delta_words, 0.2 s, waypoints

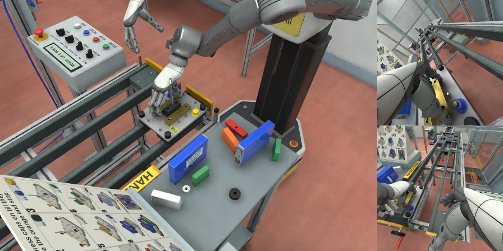R -145 642 926, 49 85 -19, -74 29 -60, 104, tips 9 -10 133, 25 112 135, 7 113 135, -11 113 131. L -78 768 726, 9 99 -12, 71 2 70, 96, tips 10 5 134, 26 -99 138, 7 -116 135, -11 -102 132. Base. Camera 815, 0 78 63, 100 0 0

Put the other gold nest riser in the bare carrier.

R right 0 tipaway 0 L right 1 up 1 tipright 1 close 2t499500500i500499500m500500500r501500500 B500499500
